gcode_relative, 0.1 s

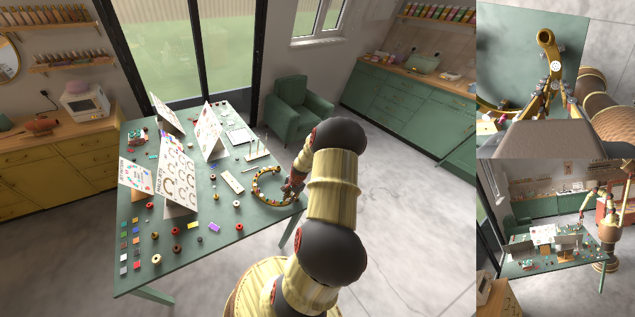R 416 -325 72, 1 -1 -100, -99 -16 -1, 19. Base. Camera 49 154 951, 64 -28 -72, -41 -91 0

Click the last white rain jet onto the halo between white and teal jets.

G91 G1 X-0.1 Y0.2 Z-2.0 A0.0 B0.0 C0.0 S0.0
